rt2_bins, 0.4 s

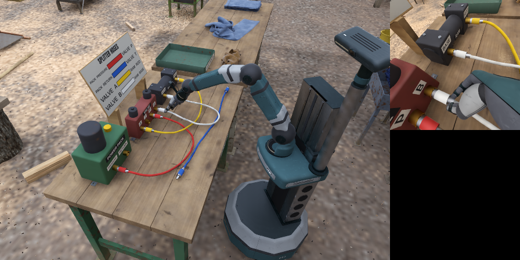R 580 -409 877, 75 14 -65, -36 -73 -58, 2, tips 13 34 123, 16 57 125, 6 45 62. Base. Camera 715 838 1872, -18 -71 -68, -97 24 0

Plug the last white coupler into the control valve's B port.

0 124 130 128 128 128 127 255 127 127 129 128 128 128 128 128 128 128 128 128
